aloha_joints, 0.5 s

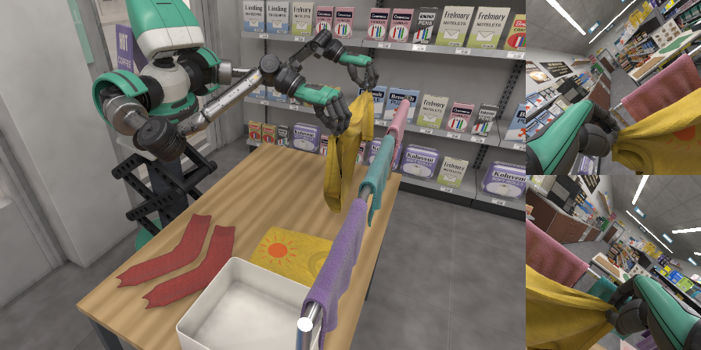R joints 95 25 -53 76 33 -72 39, 750 -130 334, 43 0 -90, 90 -1 43, 2, tips 15 40 123, 21 57 125, 5 57 125, -12 53 122, -27 54 109. L joints 93 35 -49 77 40 -69 31, 749 218 333, 41 0 -91, -91 0 -41, 0, tips 13 -48 120, 20 -56 125, 4 -55 124, -13 -51 122, -28 -52 109. Torso joints 171. Base. Camera 919 -850 666, -39 74 -55, 89 46 -2
[1.628, 0.609, -0.854, 1.350, 0.705, -1.207, 0.535, 0.00, 0.013, -0.048, 0.120, 0.020, -0.056, 0.125, 0.004, -0.055, 0.124, -0.013, -0.051, 0.122, -0.028, -0.052, 0.109, 1.665, 0.440, -0.922, 1.329, 0.576, -1.259, 0.686, 0.03, 0.015, 0.040, 0.123, 0.021, 0.057, 0.125, 0.005, 0.057, 0.125, -0.012, 0.053, 0.122, -0.027, 0.054, 0.109, 0.171, 0.000, 0.000, 0.000]

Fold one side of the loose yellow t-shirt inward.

[1.694, 0.545, -0.847, 1.230, 0.678, -1.149, 0.486, 0.00, 0.019, -0.068, 0.110, 0.020, -0.038, 0.117, 0.005, -0.048, 0.121, -0.012, -0.051, 0.122, -0.028, -0.052, 0.109, 1.726, 0.388, -0.910, 1.213, 0.553, -1.192, 0.641, 0.00, 0.016, 0.045, 0.121, 0.020, 0.051, 0.123, 0.005, 0.055, 0.124, -0.012, 0.053, 0.122, -0.027, 0.054, 0.109, 0.171, 0.000, 0.000, 0.000]
